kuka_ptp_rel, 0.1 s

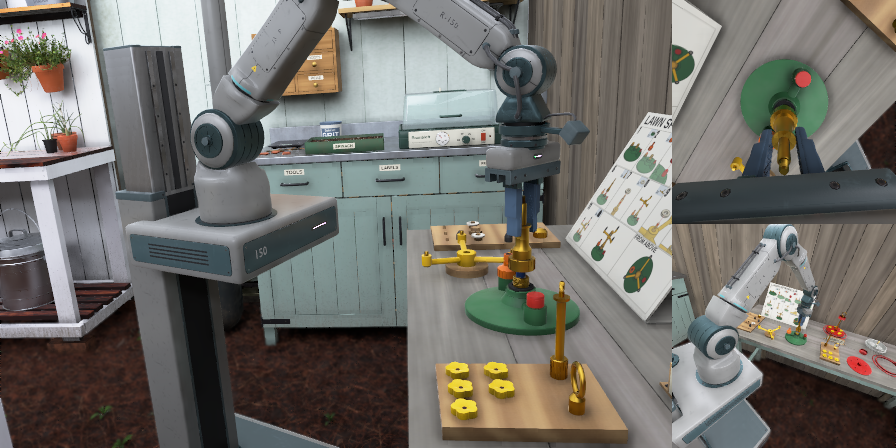R joints -4 39 -6 90 5 52 -158, 624 4 139, -1 1 -100, -43 -90 0, 25. Torso joints 525. Base. Camera 810 -814 365, -52 82 -25, 85 52 -7

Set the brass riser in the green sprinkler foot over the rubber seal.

PTP_REL {A1 0.07, A2 0.31, A3 0.12, A4 0.36, A5 -0.01, A6 -0.72, A7 0.00}
GRIP(0.3)
